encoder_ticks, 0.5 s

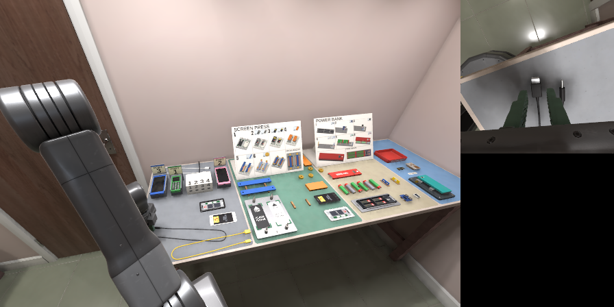R joints -13 40 112 0 27 -42, 428 18 831, 0 0 -100, 82 -57 0, 27. Torso joints 457. Base. Camera -93 -46 1516, 70 -43 -58, -52 -85 0
1900,2507,3325,2049,2360,1565,27,457,0,0,2048

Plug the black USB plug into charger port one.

1901,2538,3327,2048,2326,1565,27,457,0,0,2048
